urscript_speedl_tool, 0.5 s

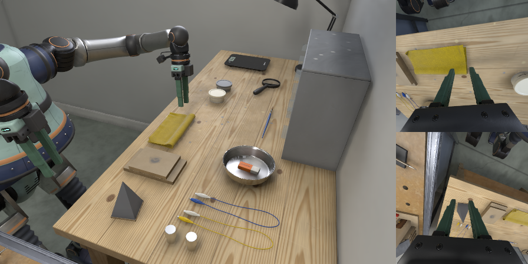R -318 433 483, 25 97 -1, 11 -2 99, 31. L -45 514 931, 7 98 -21, 38 17 91, 37. Camera 1461, 1 57 82, 100 -2 0

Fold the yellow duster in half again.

speedl(in_tool([0.000, 0.000, 0.000, 0.00, 0.00, 0.00]), a=5) # right
rq_move(156) # right
speedl(in_tool([0.018, 0.006, 0.054, -0.01, -0.01, -0.04]), a=5) # left
rq_move(139) # left
